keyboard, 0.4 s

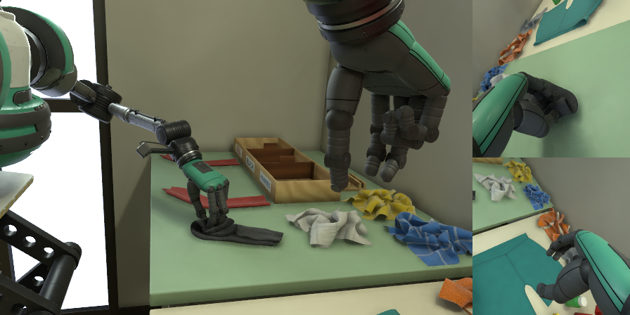R 121 98 339, -1 100 0, 78 0 63, 49, tips 15 15 125, 23 79 126, 6 79 126, -10 40 66, -22 39 59. L -48 356 767, 11 99 -10, -75 15 65, 4, tips 16 -42 120, 23 -61 124, 6 -61 122, -10 -40 61, -21 -39 55. Base. Camera 377, 1 26 97, 100 -4 0

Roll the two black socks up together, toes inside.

L> d3 s3 x4 thumb 0 -4 -1 index 0 3 0 middle 0 3 0 ring 0 0 -1 little -1 -1 -2
